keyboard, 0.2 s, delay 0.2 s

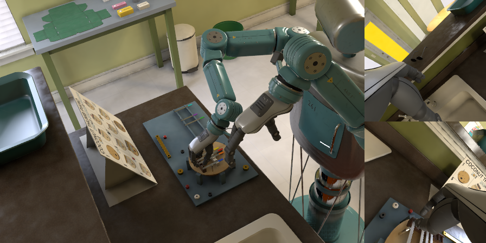R -65 1023 871, -7 100 -4, -95 -8 -29, 2, tips 15 34 125, 16 60 125, 6 43 70. L 73 612 552, 0 100 0, 89 0 45, 96, tips 15 12 123, 21 -106 124, 4 -106 125. Base. Camera 1137, -9 68 73, 99 13 0

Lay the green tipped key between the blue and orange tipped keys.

R> a6 r4 w29 q1 l1 z2
